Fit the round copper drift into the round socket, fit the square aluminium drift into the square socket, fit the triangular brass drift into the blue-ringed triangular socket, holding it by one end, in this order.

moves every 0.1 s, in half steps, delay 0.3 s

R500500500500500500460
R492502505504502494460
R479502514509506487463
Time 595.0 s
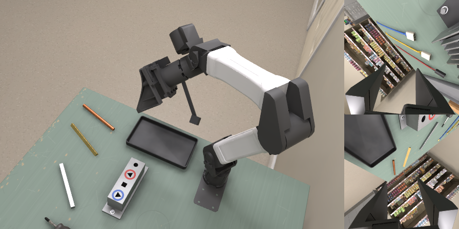C551 R506684395429570490461450423075 L455684237430551550487560421075

R452514523518510473500
R417526532529514462500
R388540544541522455500
R374554551554532454500
R388564556557540456500
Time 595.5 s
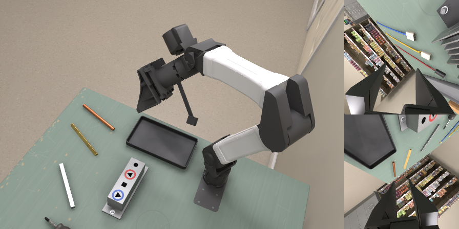C551 R502686393437577491458456420034 L455684237430551550487560421075

R412568556557544462500
R442556552548542474500
R467540546535534483500
R479518541
R482502533
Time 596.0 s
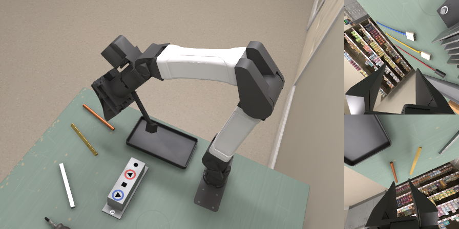C551 R484699396462591516443491418034 L455684237430551550487560421075

hold
R483494517
hold
hold
hold
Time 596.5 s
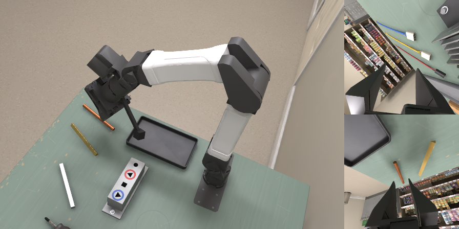C551 R483702400468591528436501423034 L455684237430551550487560421075

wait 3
R495506512502498494500
R503518514503494484500
R504536520502492476500
R504552524502492472492
R504564526502494476500
R504568526
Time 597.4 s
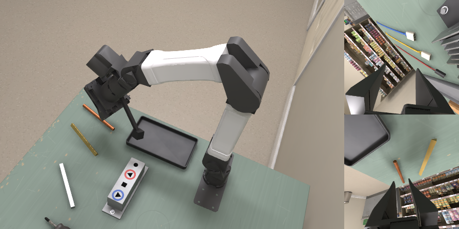C551 R483703401469591528436502423034 L455684237430551550487560421075

R500554524
R492536521
R493524516
hold
hold
